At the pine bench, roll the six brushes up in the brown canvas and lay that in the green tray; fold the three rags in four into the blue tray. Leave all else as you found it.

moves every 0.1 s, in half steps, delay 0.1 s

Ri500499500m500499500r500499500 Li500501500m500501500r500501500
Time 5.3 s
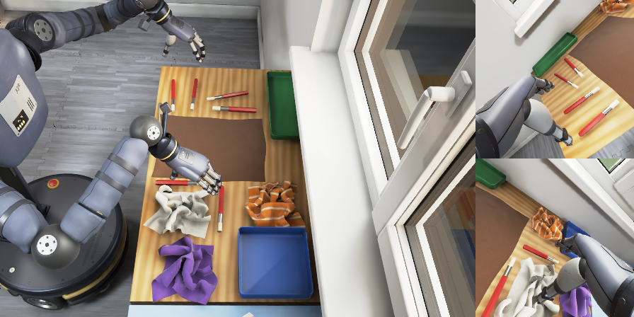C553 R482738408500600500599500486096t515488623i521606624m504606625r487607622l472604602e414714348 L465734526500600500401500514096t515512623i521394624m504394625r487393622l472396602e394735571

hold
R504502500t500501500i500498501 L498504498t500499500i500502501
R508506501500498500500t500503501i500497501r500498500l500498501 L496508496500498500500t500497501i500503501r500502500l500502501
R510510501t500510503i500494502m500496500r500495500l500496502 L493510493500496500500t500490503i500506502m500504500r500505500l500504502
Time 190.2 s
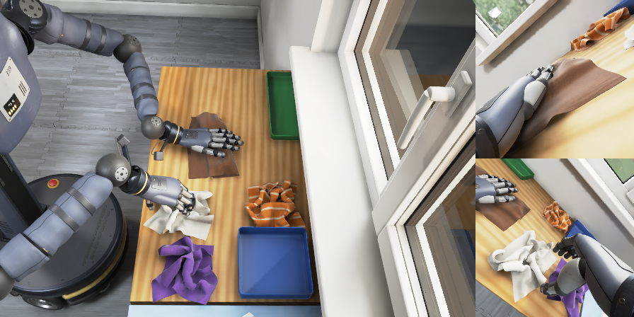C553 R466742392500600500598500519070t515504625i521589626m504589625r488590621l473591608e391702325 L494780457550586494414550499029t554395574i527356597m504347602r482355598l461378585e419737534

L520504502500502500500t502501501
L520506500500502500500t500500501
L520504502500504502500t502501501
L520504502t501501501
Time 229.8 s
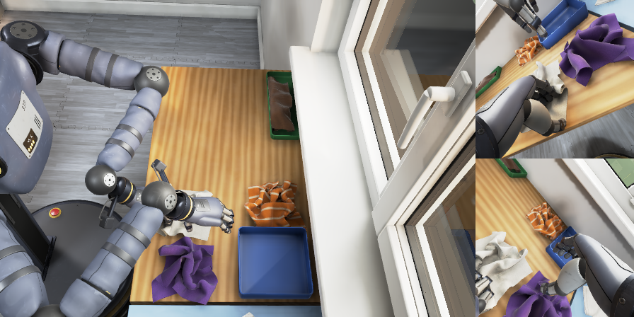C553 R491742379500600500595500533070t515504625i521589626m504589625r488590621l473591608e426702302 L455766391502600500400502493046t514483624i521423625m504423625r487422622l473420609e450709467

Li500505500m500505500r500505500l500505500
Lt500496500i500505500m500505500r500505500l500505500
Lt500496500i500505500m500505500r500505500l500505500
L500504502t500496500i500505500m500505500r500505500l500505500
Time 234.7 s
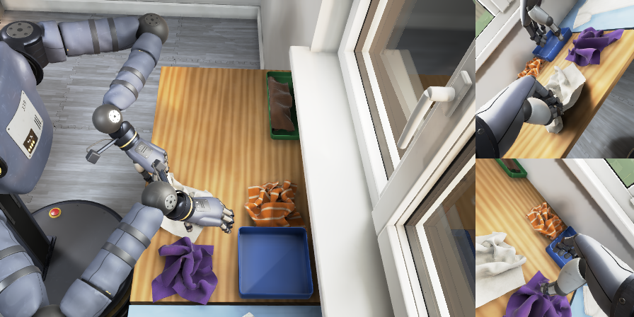C553 R491742379500600500595500533070t515504625i521589626m504589625r488590621l473591608e426702302 L453751414507600497409508541000t516461625i522449626m504453626r487453622l473451609e447694504

L502502518500504498500
L502502532500508500500e481494542
L503502544498510498500e470490560
L504504552498512498500e461490571
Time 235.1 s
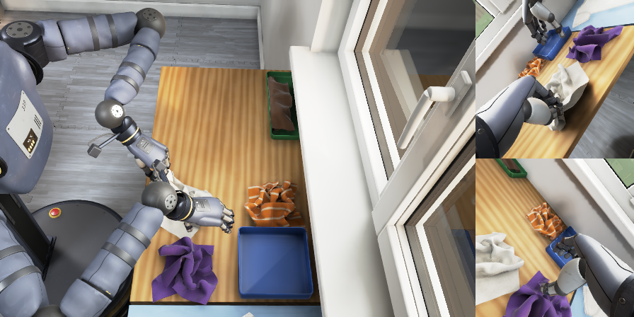C553 R491742379500600500595500533070t515504625i521589626m504589625r488590621l473591608e426702302 L454751419508600496411509545000t516461625i522449626m504453626r487453622l473451609e445694510

L504506556500514498500e454492577
L504504558500516498500e446492576
L504504558498516498500e440490573
L504504558498514498500e437484571
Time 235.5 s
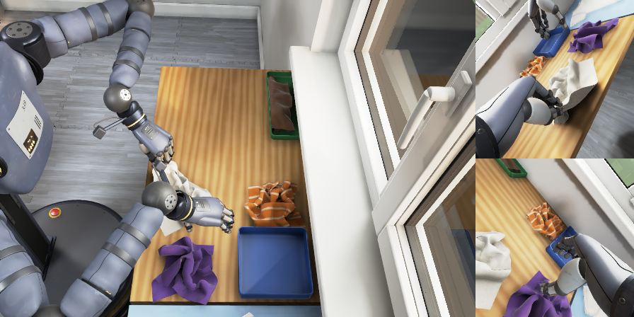C553 R491742379500600500595500533070t515504625i521589626m504589625r488590621l473591608e426702302 L455753432509599494417511554000t516461625i522449626m504453626r487453622l473451609e435692526

L505504560500514498500
L502504558500514498500
L504504556498514498500
L504504554498514498500
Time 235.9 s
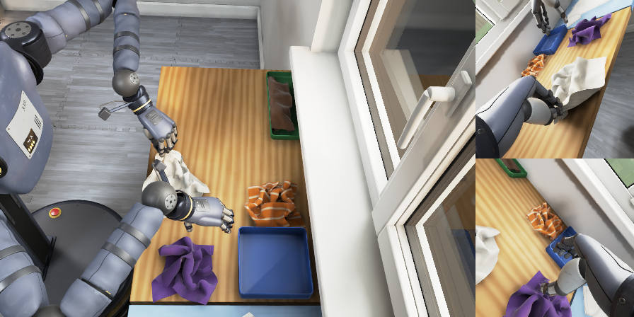C553 R491742379500600500595500533070t515504625i521589626m504589625r488590621l473591608e426702302 L456753444510599492423513563000t516461625i522449626m504453626r487453622l473451609e420689540

L505502550500512500500
L504502536500508500500
L502502520498504498500
L501502510500502500500
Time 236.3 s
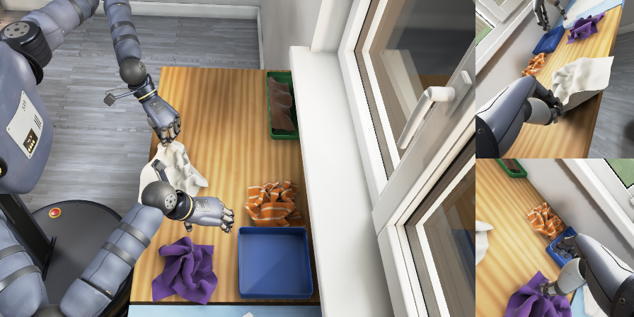C553 R491742379500600500595500533070t515504625i521589626m504589625r488590621l473591608e426702302 L457754454510599490428514568000t516461625i522449626m504453626r487453622l473451609e408687547

hold
L500500500500500500500
hold
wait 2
R490502505500496500500t500501500i500499500m500499500
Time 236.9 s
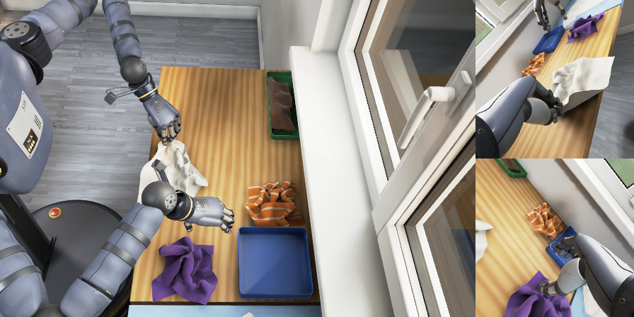C553 R491742379500600500595500533070t515504625i521589626m504589625r488590621l473591608e426702302 L457754454510599490429514569000t516461625i522449626m504453626r487453622l473451609e406687548

R481506510502490498500t500506500i500496500m500498500r500499500l500499500
R466512518502484496500t500501500i500499500m500499500
R451516528502478496500t500509500i500495500m500497500r500497500l500498501
R441518533504472496500t500500499i500499500m500498500
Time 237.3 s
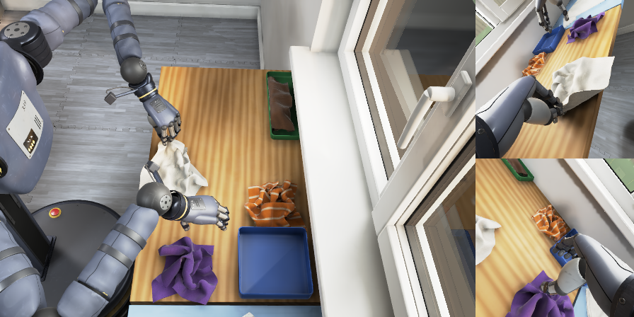C553 R487743381502600500592498539065t515508625i521587625m504588625r488589621l473590609e425703300 L457754454510599490429514569000t516461625i522449626m504453626r487453622l473451609e406687548

R439520535504470496500t500505500i500496500m500498500r500497500l500497501
R437520535504472496500t500498500i501500500m500498500l500498500
R437520533505472493500t500501500i500498500m500497500r500497500l500497500
R435524531507476491500t500503500m500499500
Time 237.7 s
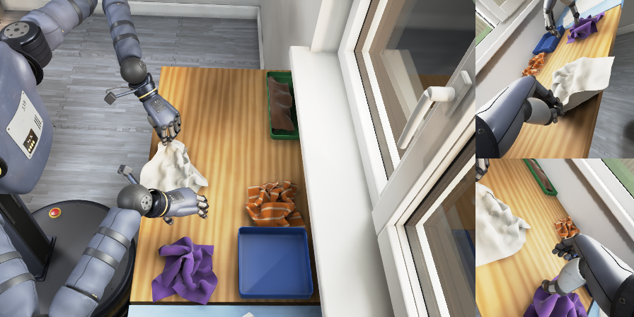C553 R474748389505600503581494558059t515511625i521584626m504586625r488586621l473587610e421706298 L457754454510599490429514569000t516461625i522449626m504453626r487453622l473451609e406687548

R435528529509480491500t500502500i500497500m500497500r500497500l500498500e474518487
R436532523513486487500t500505500i500497500l500498500e464522484
R436534521516490484500t500513498i500493499m500495499r500496500l500497500
R436534519518494484500t500502500i500498500m500499500r500497500
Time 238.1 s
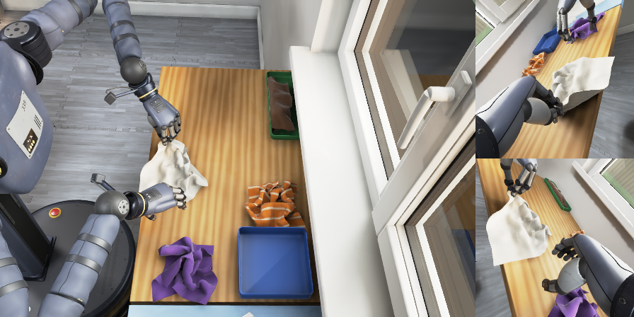C553 R460753395513599511570483569054t515513625i521582626m504583625r488583621l473585609e415710295 L457754454510599490429514569000t516461625i522449626m504453626r487453622l473451609e406687548

R439530517518496484500t500508499i500494500m500496500r500497500l500498500
R449526514520496482500t500495500i500501500m500498500
R457524511522498479500i501500500l500498500
R459520509522500479500i500502500m500499500r500499500
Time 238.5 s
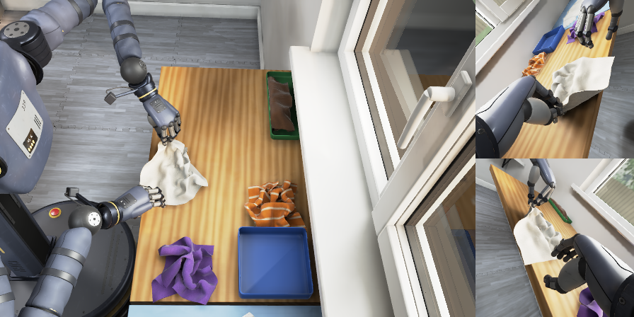C553 R447760400524593526564464568042t515521624i521576625m504579625r488579621l473582609e402719292 L457754454510599490429514569000t516461625i522449626m504453626r487453622l473451609e406687548

R463518508522500479500t500499500i500499500r500499500
R469518509520500480500i500499500
R475518511518500482500i500499500r500499500l500499500
R487516513514500484500t500505500i500498500m500499500
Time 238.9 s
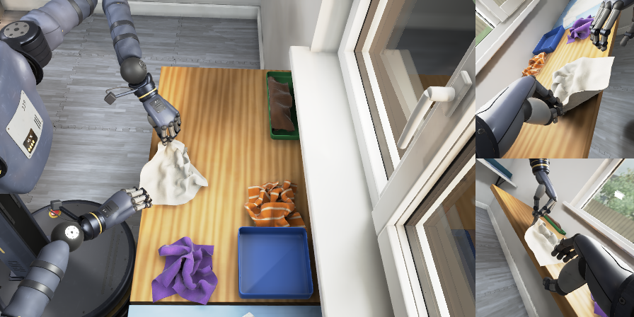C553 R439764402538583541557444560046t515516624i521577625m504578625r488579621l473580609e387727291 L457754454510599490429514569000t516461625i522449626m504453626r487453622l473451609e406687548

R500514516511500489500t500499500i499500500m500501500r500499500e476532517
R508510519507502491500t500504500i500498500m500499500
R510508521505502493500t500499500i500501500
R512508519505502493500
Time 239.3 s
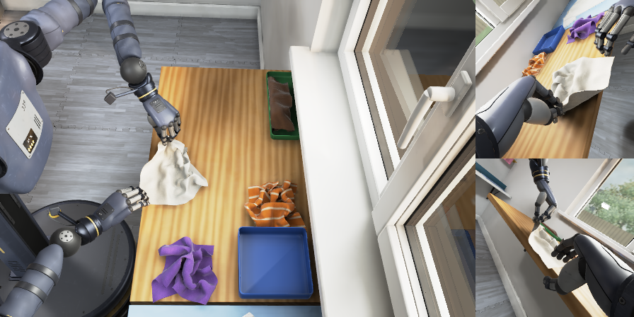C553 R439766406545575548552434555044t515518624i521576625m504578625r488578621l472579609e380735294 L457754454510599490429514569000t516461625i522449626m504453626r487453622l473451609e406687548

R512508517507500493500i500501500
R507506511506500495500
R505502508
hold
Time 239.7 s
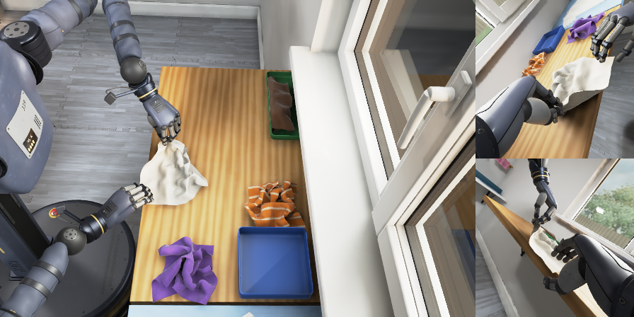C553 R441768410549571551549430551044t515518624i521577625m504577625r488578621l472579609e377741298 L457754454510599490429514569000t516461625i522449626m504453626r487453622l473451609e406687548

hold
R500500500
hold
Rt500503500i500496500m500496500r500496500l500497500
Rt500504500i500495500r500495500l500496500
Ri500495500m500495500r500495500l500496500
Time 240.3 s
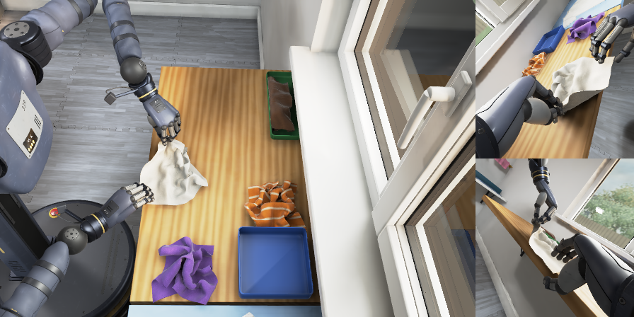C553 R442768410549571551549430551043t515518624i521576625m504576625r488577621l472579609e378741299 L457754454510599490429514569000t516461625i522449626m504453626r487453622l473451609e406687548

Rt500503500i500495500m500496500r500495500l500496500
Rt500503500i500495500m500496500r500495500l500496500
Ri500495500m500496500r500495500l500496500
Rt500503500i500495500m500496500r500495500l500495500
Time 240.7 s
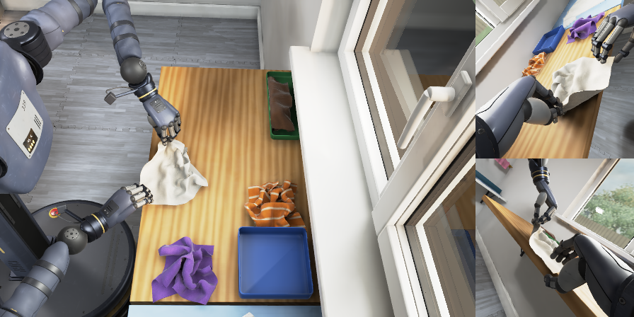C553 R442768410549571551549430551032t515522624i521569625m504570625r488570621l472573609e378741299 L457754454510599490429514569000t516461625i522449626m504453626r487453622l473451609e406687548

Rt500503500i500495500m500496500r500495500l500495500
Ri500495500m500496500r500495500l500495500
Rt499503500i500495500m500496500r500495500l500494500
Rt499503500i500495500m500496500r500495500l500494500
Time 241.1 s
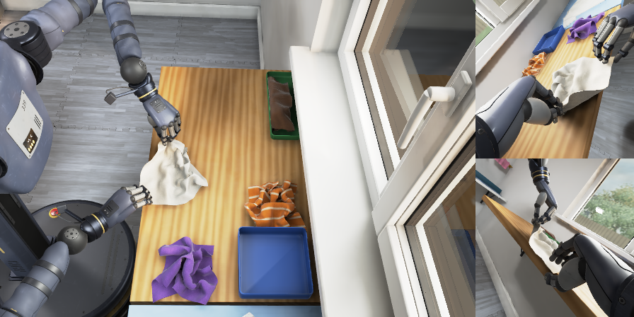C553 R442768410549571551549430551024t516525624i521563625m504565625r488564621l472567609e378741299 L457754454510599490429514569000t516461625i522449626m504453626r487453622l473451609e406687548

Rt500504500i500495500m500496500r500495500l500494500
Rt500504500i500495500m500496500r500495500l500494500
Rt500504500i500495500m500496500r500495500l501494500
Rt500504500i500495500m500495500r500495500l501494500
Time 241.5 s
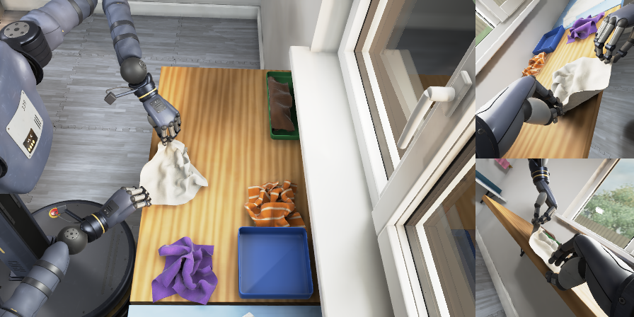C553 R442768410549571551549430551014t515529624i521557626m504560625r488558622l472560609e378741299 L457754454510599490429514569000t516461625i522449626m504453626r487453622l473451609e406687548

Rt500504500i500495500m500495500r500495500l500495500
Rt500504500i500494499m500495500r500495500l500494500
Rt500504500i500494498m500495500r500495500l500494500
Rt500504500m500495500r500495500
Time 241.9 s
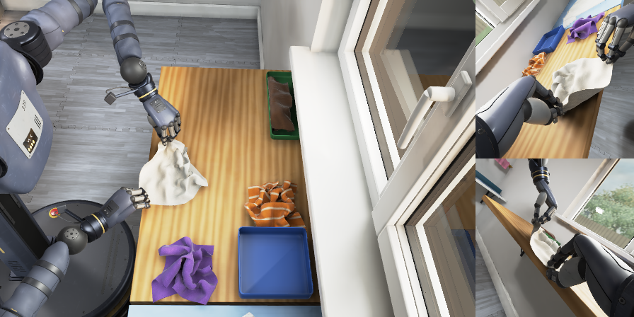C553 R442768410549571551549430551004t515534624i521551626m504554625r488551622l472553610e378741299 L457754454510599490429514569000t516461625i522449626m504453626r487453622l473451609e406687548

Rt500505500i500497499m500495500
Rt500506500m500494500
Rt500507500m500494499
Rt500508499m500498498
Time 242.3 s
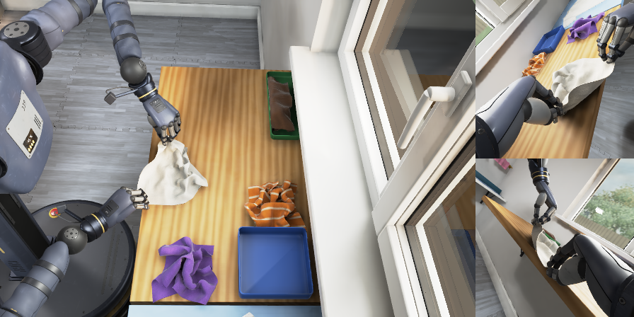C553 R441768410549571551549429551000t515536625i522550625m504552627r488547622l472549610e378741299 L457754454510599490429514569000t516461625i522449626m504453626r487453622l473451609e406687548

Rt501512496i499495498m500494497
Rt503526489i498487495m501490495
Rt505538480i497479490m501486493
Rt506539478i497477489m502485492
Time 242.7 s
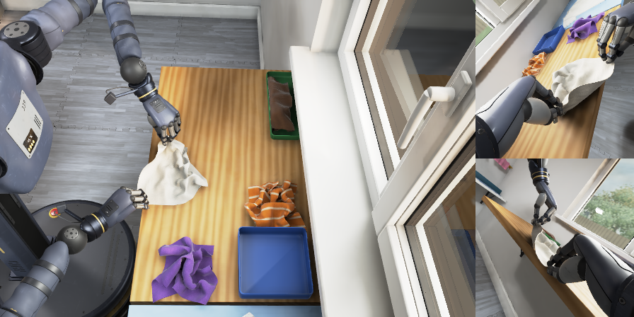C553 R442767410549571551549429551000t515540625i522551626m504551627r488547622l472548610e378741299 L457754454510599490429514569000t516461625i522449626m504453626r487453622l473451609e406687548

Rm500485492
hold
Ri497477488
hold
hold
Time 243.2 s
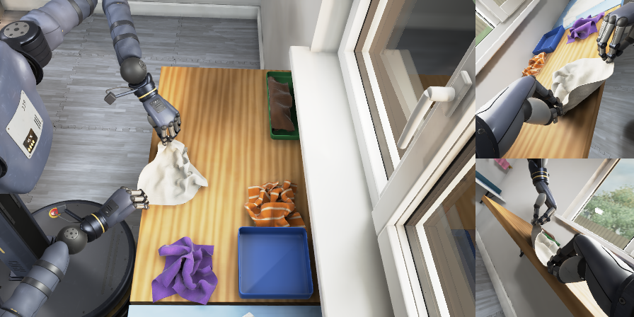C553 R442767410549571551549429551000t515541624i522551626m504550626r488547622l472548610e378741299 L457754454510599490429514569000t516461625i522449626m504453626r487453622l473451609e406687548

R506498503 L502496502
R517490504496500504500 L507494507
R533478508493500509500t506537479 L515490512
R553462510491502507500t505534482i497479490m501489494 L520488518
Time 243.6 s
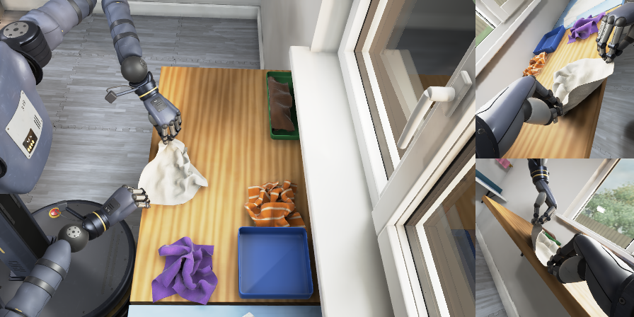C553 R442766411547573550551432552000t515541624i522551626m504548626r488546622l472548610e381740298 L457753455510599490429514569000t516461625i522449626m504453626r487453622l473451609e406686548

R564456515489500509500t504532484i497480491m501490495 L524486521
R560454516489500511500t504529486i497481492m501491495 L525484523
R556452514489500511500t503524489i498484493m502493496 L523482522
R556452514487500513500t502520493i498487495m502495498 L524480521
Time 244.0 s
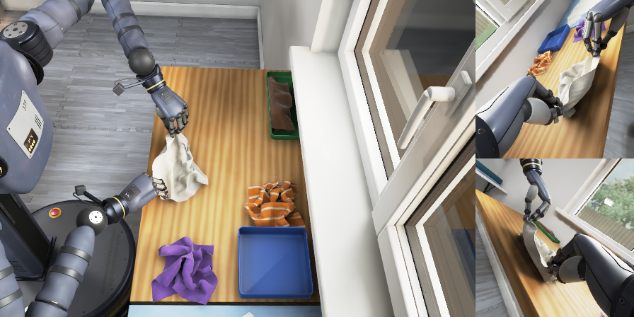C553 R456757414542580543556440557000t515541624i522550626m502546625r488546622l472548610e401734300 L463750460510599490429514569000t516461625i522449626m504453626r487453622l473451609e404684549

R558452516487500513500m502495497 L527478523e494478501
R558450518489500511500t503522492i499486495 L531474525e494478501
R557446520491500509500t503520492e573442526 L537462524500502500500
R555442522493500509500i499486494e568440531 L543452525
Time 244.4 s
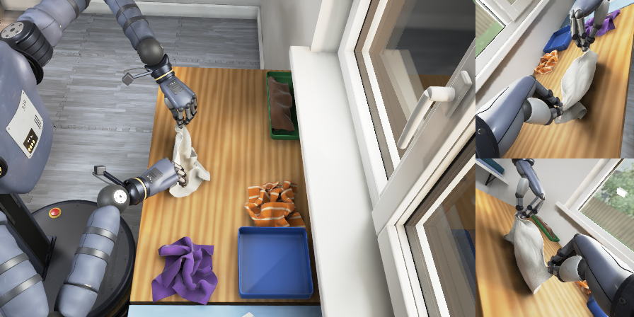C553 R469746417535587536561450562000t514542625i519552626m504548626r488546622l472548610e420722304 L469744465510599490429514569000t516461625i522449626m504453626r487453622l473451609e402680550

R553440526493500507500e560442534 L549446527500500498500
R553440528493500507500e555444538 L551444529
R553440528493500507500e551442539 L553442528
R553440526493500507500 L553442528498500498500
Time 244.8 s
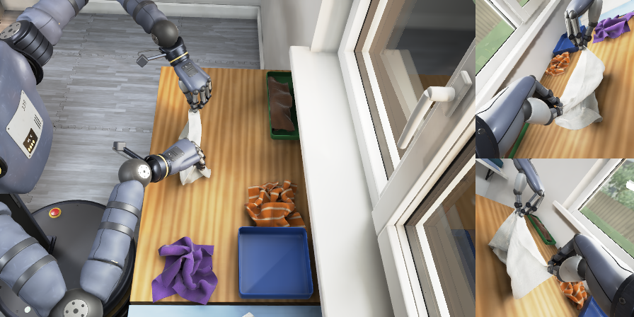C553 R481733423529590531563457565000t515542625i520553626m504549626r488546622l472548610e433709312 L480732471511599490429515569000t516461625i522449626m504453626r487453622l473451609e402676549

R553442526493500507500 L553442528
R553442528495500507500 L551442529
R555444526494500505500 L553446526500500498500
R557448524494500505500 L555450526498500496500
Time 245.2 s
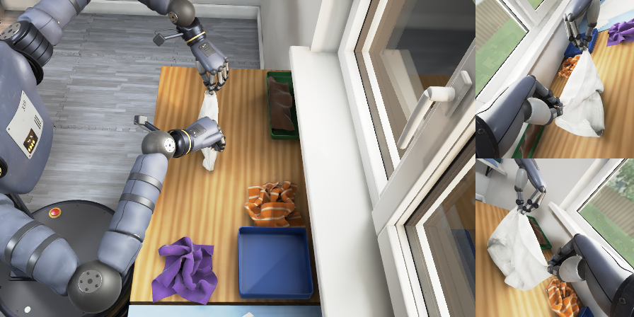C553 R493721429524593526565464567000t515542624i520553626m504549626r488546622l472548610e443697321 L492719478512599489429516569000t516461625i522449626m504453626r487453622l473451609e405674547

R557454524494500505500 L557456524
R559458524496500504500 L557462524
R559462522496500504500t502522490i500482493m501492496 L559462524500500498500e536486476
R559464522496502502500t502519492i500484494m501493496 L559462524498500496500e534486476
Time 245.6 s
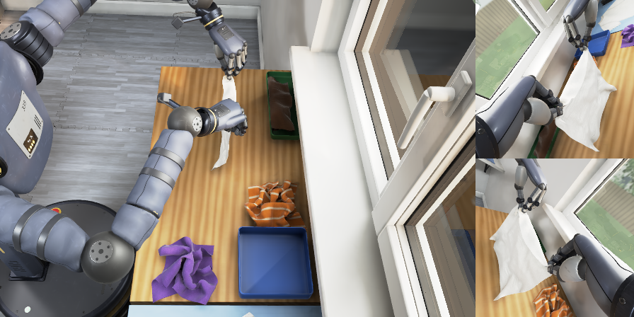C553 R505711434521595523566469568000t515542624i520553626m504549626r488546622l472548610e448689332 L505710483513598487430518569000t516461625i522449626m504453626r487453622l473451609e412672544

R557464520496502502500t503522490i501482493m501492496 L555464522
R550468519496500502500t503521491i502484494 L549470521
R538476514496500502500t501525489i498482493 L536478514
R523486508t501529486i497481491m500492495 L523484508500500498500
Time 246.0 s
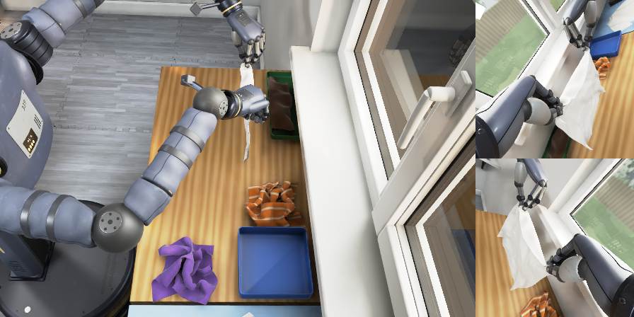C553 R517703438518596520567474569000t517541625i521552626m505547626r488546622l472548610e452683344 L516703488514598486430520569000t516461625i522449626m504453626r487453622l473451609e419670538

R508492503t502527487i499481492
Rt502519492i501485494m501495497
R500498500
L500500500
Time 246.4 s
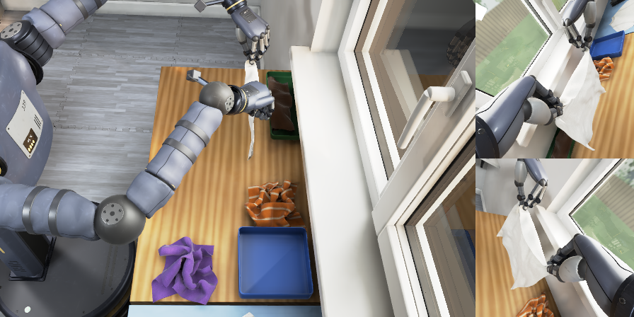C553 R519702439518597519567474569000t516542624i520553626m503546625r488546622l472548610e452682348 L518701488515598486430521569000t516461625i522449626m504453626r487453622l473451609e421669536

hold
hold
hold
hold
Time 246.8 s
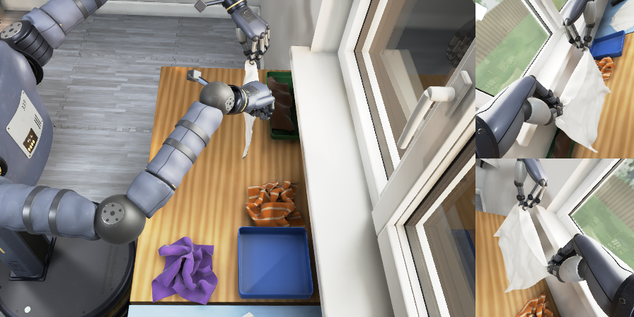C553 R519702439518597519567474569000t516542624i519553626m504546625r488546622l472548610e452682348 L518701488515598486430521569000t516461625i522449626m504453626r487453622l473451609e421669536

hold
L500500500
hold
hold
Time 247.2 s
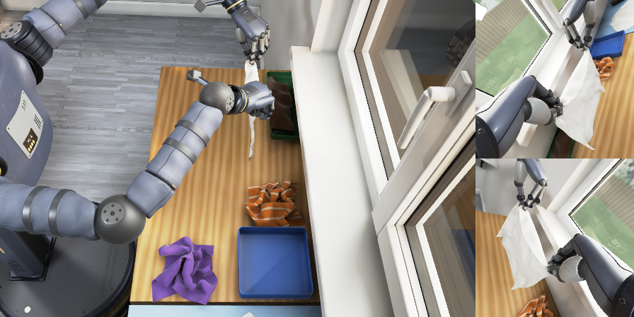C553 R519702439518597519568474569000t516542624i519553626m504546625r488546622l472548610e452682348 L518701488515598486430521569000t516461625i522449626m504453626r487453622l473451609e421669536

hold
hold
hold
hold
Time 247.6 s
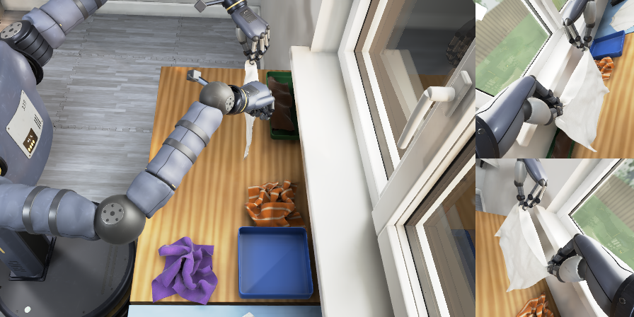C553 R519702439518597519568474569000t516542624i519553626m504546625r488546622l472548610e452682348 L518701488515598486430521569000t516461625i522449626m504453626r487453622l473451609e421669536

hold
hold
hold
hold
